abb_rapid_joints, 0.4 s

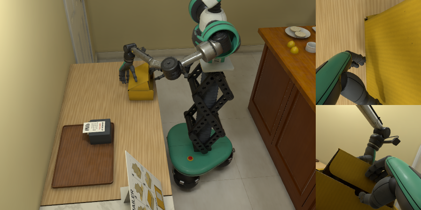R joints -15 20 -54 112 80 50 -76, 350 21 982, 83 17 -54, 55 -2 84, 38, tips 15 20 124, 21 74 125, 4 73 125, -12 73 121, -27 76 109. L joints 67 18 -77 75 58 -85 -4, 494 56 976, -17 54 -83, -50 67 54, 96, tips 15 12 123, 21 -105 125, 4 -106 125, -13 -107 122, -28 -105 102. Torso joints 398. Base. Camera 474 1592 2126, -7 -75 -66, -100 9 0
T_ROB_R: MoveAbsJ [-15.0,19.5,-53.9,111.6,80.0,49.9,-75.8], vmax, fine, tool0;
T_ROB_R: g_MoveTo 37.8;
T_ROB_R: Set_thumb [15.2,20.4,124.2];
T_ROB_R: Set_index [20.8,73.6,125.1];
T_ROB_R: Set_middle [3.9,72.9,124.9];
T_ROB_R: Set_ring [-11.9,72.5,121.3];
T_ROB_R: Set_little [-27.3,76.0,109.3];
T_ROB_L: MoveAbsJ [66.7,17.7,-76.7,75.3,58.2,-85.1,-4.0], vmax, fine, tool0;
T_ROB_L: g_MoveTo 96.0;
T_ROB_L: Set_thumb [14.7,12.4,122.7];
T_ROB_L: Set_index [21.5,-104.9,124.5];
T_ROB_L: Set_middle [4.1,-106.5,125.2];
T_ROB_L: Set_ring [-12.7,-107.2,122.0];
T_ROB_L: Set_little [-28.1,-104.5,102.1];
Set_torso [397.6];
Set_base [0.0,0.0,0.0];

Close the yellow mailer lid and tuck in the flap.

T_ROB_R: MoveAbsJ [-17.7,18.1,-51.2,114.8,90.7,46.2,-84.9], vmax, fine, tool0;
T_ROB_R: g_MoveTo 39.4;
T_ROB_R: Set_thumb [15.3,20.4,124.3];
T_ROB_R: Set_index [20.7,73.7,125.1];
T_ROB_R: Set_middle [3.7,74.3,125.6];
T_ROB_R: Set_ring [-13.1,76.3,122.2];
T_ROB_R: Set_little [-27.3,76.2,109.3];
T_ROB_L: MoveAbsJ [65.4,20.0,-76.0,78.9,57.3,-83.2,-1.2], vmax, fine, tool0;
T_ROB_L: Set_thumb [14.7,12.6,123.4];
T_ROB_L: Set_index [23.8,-101.6,125.9];
T_ROB_L: Set_middle [4.1,-106.6,125.3];
T_ROB_L: Set_ring [-12.6,-107.2,122.1];
T_ROB_L: Set_little [-28.0,-103.9,102.7];
Set_base [0.1,-0.1,0.0];
